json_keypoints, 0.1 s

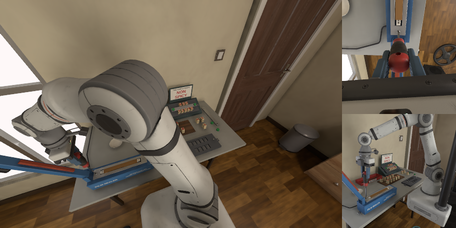R 350 419 258, 0 1 -100, -99 -13 -1, 31. Base. Camera 2 122 724, 70 -24 -67, -33 -94 0
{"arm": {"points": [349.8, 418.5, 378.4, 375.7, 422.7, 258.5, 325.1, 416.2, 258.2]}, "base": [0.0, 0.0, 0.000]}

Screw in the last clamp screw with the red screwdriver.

{"arm": {"points": [350.6, 418.4, 383.7, 360.8, 422.0, 263.8, 341.3, 416.9, 263.7]}, "base": [0.2, 0.0, 0.000]}
